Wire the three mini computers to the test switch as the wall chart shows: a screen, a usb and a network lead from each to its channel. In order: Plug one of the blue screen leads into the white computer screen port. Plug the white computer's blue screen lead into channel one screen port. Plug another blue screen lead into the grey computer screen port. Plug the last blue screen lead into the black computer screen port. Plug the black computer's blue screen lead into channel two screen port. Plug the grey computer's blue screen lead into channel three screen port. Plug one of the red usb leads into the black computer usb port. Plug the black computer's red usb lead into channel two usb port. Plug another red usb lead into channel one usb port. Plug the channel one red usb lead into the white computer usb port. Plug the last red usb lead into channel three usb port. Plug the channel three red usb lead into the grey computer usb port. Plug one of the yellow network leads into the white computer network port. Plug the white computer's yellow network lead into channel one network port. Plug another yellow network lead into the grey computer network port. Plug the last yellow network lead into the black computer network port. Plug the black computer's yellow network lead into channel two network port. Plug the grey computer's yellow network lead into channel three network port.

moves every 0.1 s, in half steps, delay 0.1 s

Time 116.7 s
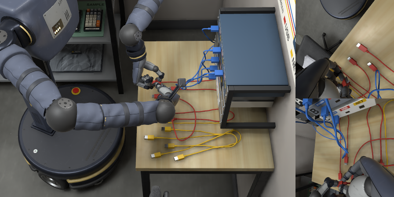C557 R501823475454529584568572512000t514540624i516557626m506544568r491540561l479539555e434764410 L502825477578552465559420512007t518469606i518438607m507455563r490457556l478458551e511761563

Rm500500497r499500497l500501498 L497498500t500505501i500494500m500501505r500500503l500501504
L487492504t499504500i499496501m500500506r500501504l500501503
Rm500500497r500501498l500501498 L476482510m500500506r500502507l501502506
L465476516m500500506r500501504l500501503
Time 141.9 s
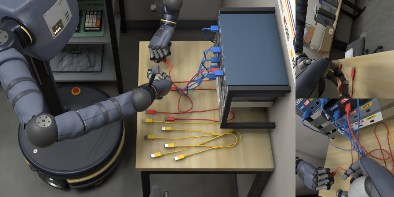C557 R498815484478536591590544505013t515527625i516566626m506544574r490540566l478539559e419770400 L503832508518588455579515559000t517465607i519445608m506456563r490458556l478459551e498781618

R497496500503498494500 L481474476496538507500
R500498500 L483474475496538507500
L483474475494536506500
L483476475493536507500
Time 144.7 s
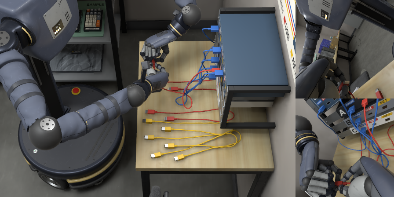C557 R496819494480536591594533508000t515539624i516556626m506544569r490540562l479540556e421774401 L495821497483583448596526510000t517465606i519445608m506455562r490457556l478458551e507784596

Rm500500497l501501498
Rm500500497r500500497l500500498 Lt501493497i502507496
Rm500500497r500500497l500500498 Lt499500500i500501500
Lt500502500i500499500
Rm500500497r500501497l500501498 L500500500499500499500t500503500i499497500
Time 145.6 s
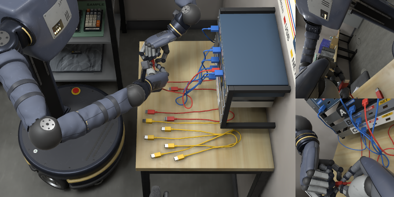C557 R496819494480536591594533507000t515539624i516556626m507545563r490541557l478541552e421773401 L495821497483583446596526511020t517478606i517430608m506456567r490459558l478460552e507785597

Lt499508501i499491500m500500506r500501503l501501503
Rr499501499l500501499 L500500500499500499500t500501500m500500506r500499505l501501506
L501494504
L504482513t500499499
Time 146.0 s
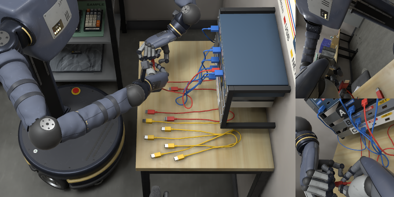C557 R496819494480536591594533507000t515539624i516556626m507545563r490542556l478542551e421773401 L495820497484583446596526511026t517481607i516425608m506456573r490459564l479461559e507785598

L506468520501502501500m500500502r500500502
L506458525503502500500
L507460524503500500500r500501501
L507470518503500500500r500501501e499478513
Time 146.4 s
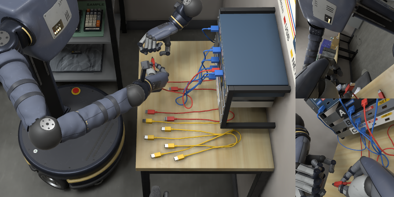C557 R496819494480536591594533507000t515539624i516556626m507545563r490542556l478542551e421773401 L497812503483583447596526511026t516481606i517425608m506456575r490459565l479461559e506781601

L503482511
hold
hold
hold
R503496497506504503500
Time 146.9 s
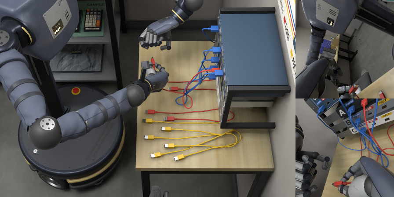C557 R496819494480536591594533507000t515539624i516556626m507545563r490542556l478542551e421773401 L497811503483584448596526510026t516481606i516425608m506456575r490460566l479461559e506779602

R508492494511512506500
R514488489516520510500
R518482487520526514500
R520482486523528514500
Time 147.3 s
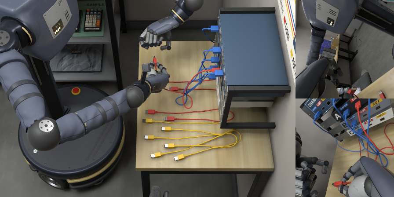C557 R499817492489527596592538500000t515539624i516556626m507545563r490542556l478542551e419774400 L497811503483584448596526510026t516481606i516425608m506456575r490460566l479461559e506779602

R520482489523528514500
R520482489524526515500
R520482489524528515500 L500500500t500496500i500504500
R520482489523528514500 L503504497501494496500i500505500
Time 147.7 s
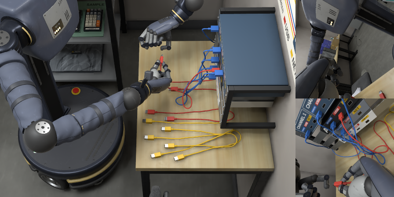C557 R505811489509508599585551488000t515539624i516556626m507545563r490542556l478542551e417774399 L497811503483584448596526510025t516481606i517426608m506456575r490460566l479461559e506779602

R520482489523528514500 L506510494504488490500t501496500i501505500
R518482490523528514500 L507514490508480483500
R518480490523526514500 L508518486511474477500i500502500
R520480491523526517500 L511522486513472476500t500499500
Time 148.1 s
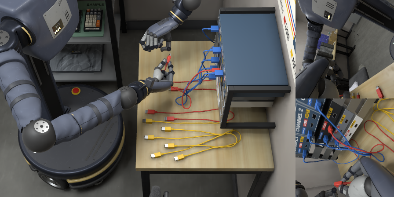C557 R509807487527495596578560482000t515539624i516556626m507545563r490542556l478542551e417772399 L499813502497587451596516522019t517477606i517431608m506456575r490460566l479461559e506777603

R521480490521526518500 L511522486511472477500t499501500i500502500
R521480490520524520500 L511522486511470477500t500497499i501506498m500500498r500500498l500499499
R520480491521522521500 L511522486511470477500t500499500i500501500m500501500r499500500l500499500
R520480491520522522500 L510522484510472479500t501498500i500498500r500500501l500500501e506474491
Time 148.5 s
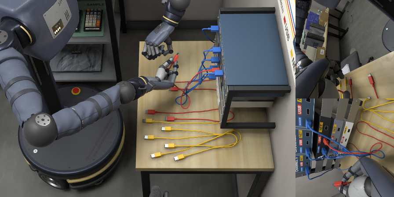C557 R515802485548484586563575480000t515539624i516556626m507545563r490542556l478542551e420764401 L503819499525589463589495545015t517475606i518435607m506456573r490460565l479461559e506773603

R520480491520522522500 L510522484508470480500m500500501r500500501
R520478491521520524500 L513522484507468484500
R520478491521520527500 L514524486504468487500
R523478491519520527500 L514524486501468490500
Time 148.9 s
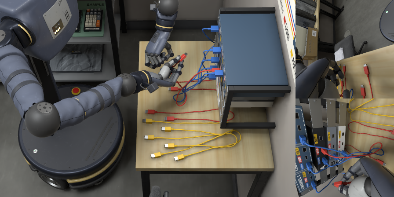C557 R519798482562481576547586483000t515539624i516556626m507545563r490542556l478542551e423753404 L506824496541588474577483562016t518475606i517431607m506456574r490460566l479461560e508770599

R523478491519520527500 L513522484499468493500
R523476491521518527500 L514522486494466497500
R521476493521518527500 L514524486492464500500
R520476491520520525500 L514524486490464501500
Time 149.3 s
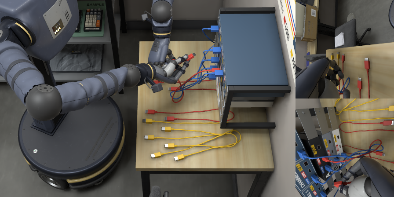C557 R525793480577485562524597493000t515539624i516556626m507545563r490542556l478542551e426740410 L510829493550585484556482581016t518475606i517431607m506456574r490460566l479461560e509772596

R523476491519520527500 L514522486489464503500
R524478493519520527500 L515522487487464504500
R530482496520520525500 L515524487487464504500e499532493
R537488497521522524500 L517522486487464504500e499532490
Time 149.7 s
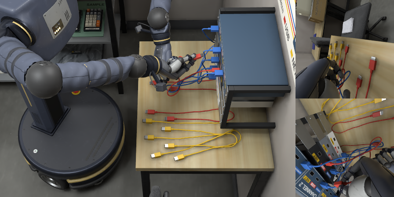C557 R530789478586492550507600504000t515539624i516556626m507545563r490542556l478542551e429726421 L513834490550586490536490593016t518475606i517431607m506456574r490460566l479461560e508779595

R541490498520522522500 L517522486487464504500e497536492
R537494500516520518500 L513518490489470503500
R528496503510514513500 L510512493492480503500
R516498501504508507500 L504506496496490501500
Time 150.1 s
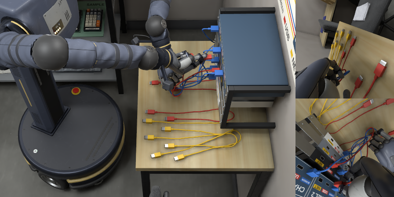C557 R539788477594500535493598518000t515539624i516556626m507545563r490542556l478542551e434719434 L516838488549587495512499599016t518475606i517431607m506456574r490460566l479461560e508785593

hold
hold
hold
hold
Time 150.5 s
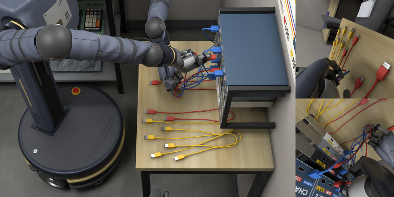C557 R540788477594501534492598518000t515539624i516556626m507545563r490542556l478542551e434718436 L516838487549587495510500599016t518475606i517431607m506456574r490460566l479461560e508786592

R507500501499500501500
R513500501496498501500
R514498500
R513498498
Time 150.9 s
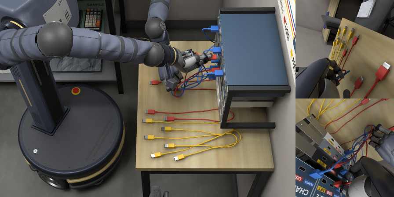C557 R542788477594502535492598516000t515539624i516556626m507545563r490542556l478542551e436717439 L516838488549587495510500599016t518475606i517431607m506456574r490460566l479461560e508786592

R511500497
R511500497503502500500
hold
hold
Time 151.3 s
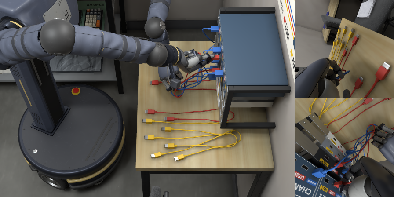C557 R543788477594502534492598517000t514539624i516556626m507545563r490542556l478542551e437718439 L516838488550587495510500599016t518475606i517431607m506456574r490460566l479461560e508786592

R507500499500500500500
hold
hold
hold
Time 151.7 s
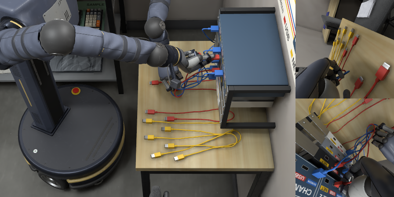C557 R543788477594502535491598517000t514539624i516556626m507545563r490542556l478542551e437718439 L516838488549587495510500599016t518475606i517431607m506456574r490460566l479461560e508786592

R508498500506500500500
R511496497508500500500
R516496496508502500500
R523498497
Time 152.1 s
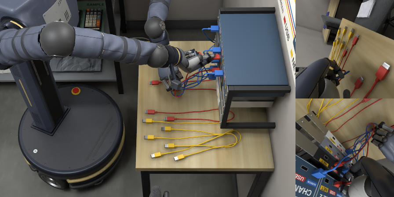C557 R544788476594501535491597521000t514539624i516556626m507545563r490542556l478542551e437719438 L516838488550587495510500599016t518475606i517431607m506456574r490460566l479461560e508786592

R527496498
R528496497
hold
hold
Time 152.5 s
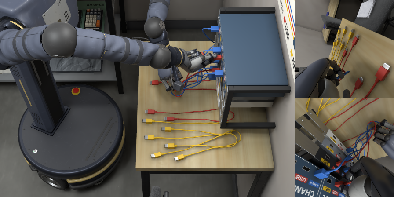C557 R545788476594501535491597522000t513540624i516557626m507545563r490542556l478542551e438720439 L516838488550587495510500599016t518475606i517431607m506456574r490460566l479461560e508786592

hold
R513498498 L492512500500494500500
R506496500 L479520499499490501500
R500496500 L470532496500488503500
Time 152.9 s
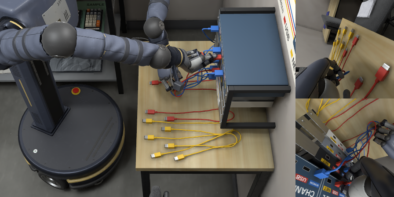C557 R545788477594501535491597522000t513540624i516557626m507545563r490542556l478542551e438720439 L513840488549587496507500600016t518475606i517431607m506456574r490460566l479461560e507788591

R494498500t506531484i507465481r500501500 L472538497500488503500
Rt504520491i505476489m500500502r500500502l500499501 L484540499
Rt502496499i501500498m500499503r500498506l501498505 L500534500
Rt501480501i499517499m500499509r500498505l501497506 L516522498
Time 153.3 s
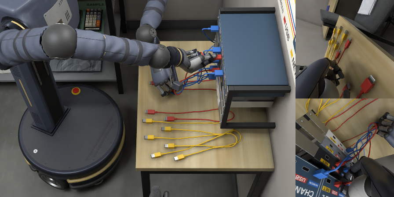C557 R545788477594501534491597522000t514539624i516557626m507545564r490542557l478542551e437719438 L510847487548588499501500600016t518475606i517431607m506456574r490460566l479461560e506794589

R497496500500502500500t501477501i499520500m500499506r500499508l501498507 L525510500
R497498500t501481501i499521500r500500506 L525504500
R496500501t500493500i499508500m499500503r500500504l500500502 L520502500t500496500i500504500
R480502500499496499500i500501500m499500505l500500501 L513502501501500499500t500495500
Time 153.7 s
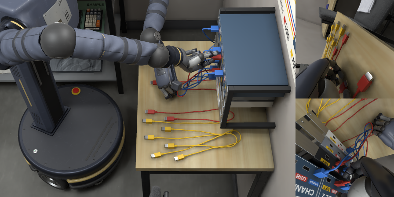C557 R544787476594501533492597522028t515517625i515577625m507544571r490540566l479539559e437719438 L515850487549587499502500600016t518475606i517431607m506456574r490460566l479461560e506794590

R459498496497492494500t500501500i500497500 Li500504501
R441496492496488493500m500500502 Li500504501
R431496491494486492500 Li500504501
R433496493494486489500 L500502500500500497500t500499500i501505500
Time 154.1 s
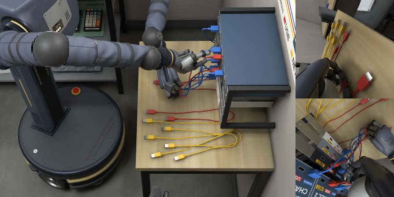C557 R534787476592498539494598519027t515518625i515576625m506544575r490540566l478539559e429720426 L516849487549587499502500600009t518470606i518436608m506456574r490460566l479461560e506794590

R443500495494484486500t500505500i500496500 L499504501t500498500i501505500
R458502495497484480500i500490500 Lt500497500i501505500
R470504493497484475500t500505500 Li500502500
R482506490497484469500t500505500i500496500 L500504500501500499500t501496498i501505498m500500499r500500499l500500499
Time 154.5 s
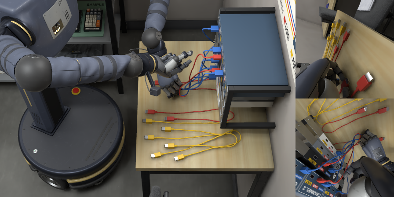C557 R523786475586488550505599516020t515522625i515570625m506543575r490540566l478539559e420731410 L516849487550586499502500600005t517468607i518440608m506456574r490460566l479461560e506794590

R489506492497482466500t500505500i500498500 L499502501t501491495i502509495m500500497r500500497l501500497
R491506492497482466500t500502500i500501500 L487490502503502497500t501487493i502513493
R490504490497482466500t501507498i501492498m500500499r500500499 L473476502506508497500t501487494m500500497r500500497e507482496
R490502490496482470500t500502500i500498500r500499500 L469464500507514496500t501491496i502510496m500500497r500500497l501500497e510472493
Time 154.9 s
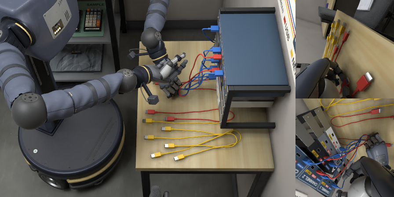C557 R520787474574470561526595515014t515526625i515567625m506543575r490540566l478539559e414754399 L514848487551586500503499600004t518467606i518441608m506456572r490460563l479461557e506793589

R489502492493480476500t500508498i500494498m500500499r500500499l501500499 L469462500510516493500t500494497i501506497m500500497e511468491
R489502492489478480500t500513497i501490497m500500497r500500497l501500497 L476470502514522489500m500500497r500500497e511466489
R491502492487476485500t499498501i499502501m500500501r500501500l500500501 L484480502517526486500m500500497r500500497l500500498
R493500493484476487500m500500501r500500501l500500501e501494501 L490486501518528487500m500500497l500500498
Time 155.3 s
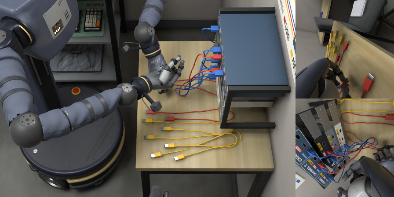C557 R517787472555463575541590514000t515537622i516558623m506543572r490540564l479539558e411762397 L508841487558581499519488597004t518467606i518440608m507456568r490460560l479461554e509786587

R490500493482474490500e504474504 L493486501518528487500
R490498493479474496500t500496500 L493486501518530487500m500500497r500499498l500499498
R490496493476474499500i500501500 L492486503518530484500
R491498494473474502500 L492486503518528484500
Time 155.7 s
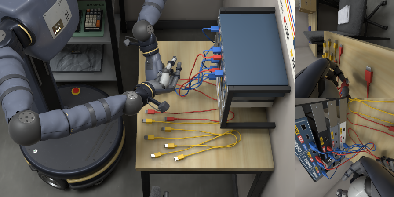C557 R514787471538474589543590508011t515528624i515565626m506543574r490540566l479539559e413755398 L507838488566575496537472588004t518467606i518440608m507456564r490460557l479460552e510779584

R493500493473472504500 L492486503518528487500m500499498r499499499l500499499
R493506496475472503500 L493486501518528487500
R493514499476472499500 L493486501517530486500
R493524501479470493500 L492486503518530484500r500498499l500499500
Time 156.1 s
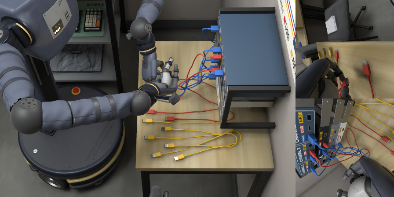C557 R512789470522490597540591500012t515528624i515565625m506543574r490540566l479539559e417748402 L506835488572569492550458576005t518467606i518440608m507455562r490459557l478459551e511772581

R494532506480470489500 L492486503518528484500
R496542510483470486500 L493486501520528486500
R496548513486468486500e531524514 L493486501518528487500
R494554514487466485500e538528518 L494486503517528486500
